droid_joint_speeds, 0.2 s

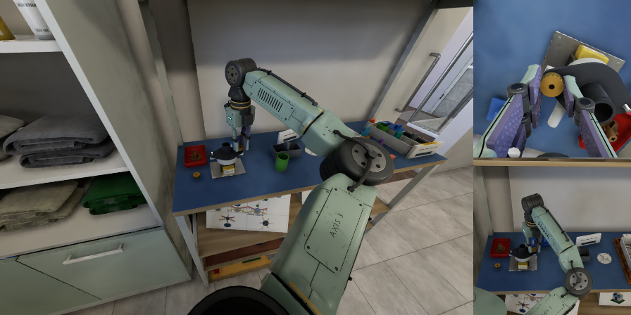R joints 46 105 -72 88 105 -108 -170, 747 3 107, 0 0 -100, -60 80 0, 24. Torso joints 572. Camera 241 2 453, 78 2 -63, 3 -100 0

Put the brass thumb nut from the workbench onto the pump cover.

[0.07, 0.21, -0.18, -0.01, 0.20, 0.19, 2.11, 0.85, -0.006]
